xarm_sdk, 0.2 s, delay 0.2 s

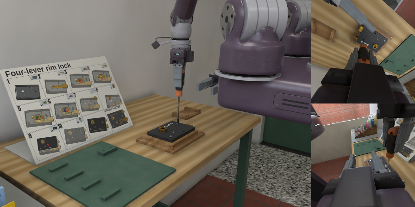R 309 -118 179, 17 98 -11, 99 -17 3, 50. L 409 -98 188, 0 1 -100, -33 94 1, 32. Base. Camera -158 789 424, 58 -76 -29, -79 -61 1
right.set_servo_cartesian([309.0, -117.6, 179.1, 164.7, -83.4, 95.5])
right.set_gripper_position(452)
left.set_servo_cartesian([409.3, -98.0, 187.8, 179.7, 0.0, -160.6])
left.set_gripper_position(286)
base.move(0.0, 0.0, 0.0)

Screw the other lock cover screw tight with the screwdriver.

right.set_servo_cartesian([308.9, -117.5, 179.1, 164.7, -83.4, 95.5])
left.set_servo_cartesian([408.0, -97.8, 188.0, 179.5, 0.3, -109.2])
left.set_gripper_position(197)
base.move(-0.1, 0.1, 0.0)
